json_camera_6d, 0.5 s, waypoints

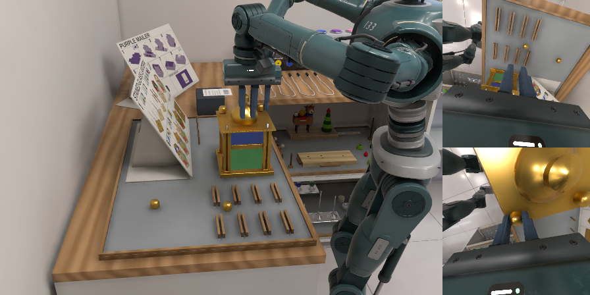R 120 -127 1291, 1 89 46, -100 1 0, 23. L 61 -82 976, 0 89 46, -100 5 -8, 13. Base. Camera 665, -1 -89 -46
{"right": {"position": [0.120, -0.127, 1.291], "rotation": [0.001, 0.458, -0.889, -1.000, 0.009, 0.004], "gripper": 0.023}, "left": {"position": [0.061, -0.082, 0.976], "rotation": [0.090, 0.458, -0.884, -0.996, 0.045, -0.077], "gripper": 0.013}, "base": [0.000, 0.000, 0.000]}

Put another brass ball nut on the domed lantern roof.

{"right": {"position": [0.120, -0.127, 1.291], "rotation": [-0.050, 0.460, -0.887, -0.999, -0.013, 0.049], "gripper": 0.018}, "left": {"position": [0.060, -0.082, 0.977], "rotation": [0.089, 0.458, -0.885, -0.996, 0.045, -0.076], "gripper": 0.013}, "base": [0.000, 0.000, 0.000]}
